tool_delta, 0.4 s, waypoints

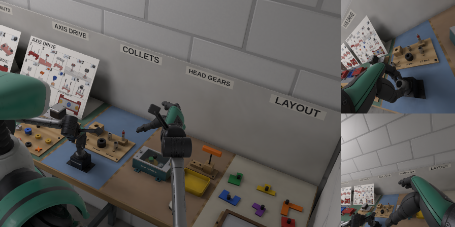R 19 666 941, -57 52 63, 59 -27 76, 96, tips 15 -12 123, 21 106 124, 4 106 125, -13 107 122, -28 104 102. L -257 1063 1237, -1 100 1, 1 1 -100, 21, tips 16 -29 124, 24 -66 125, 7 -65 126, -10 -43 56, -22 -42 51. Base. Camera 1148, 6 57 82, 99 -10 0

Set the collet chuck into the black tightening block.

R500500500500500500500t500500500 L500501499500500500506t500504500i500496500m500496500r500500500l501501501 B499500500
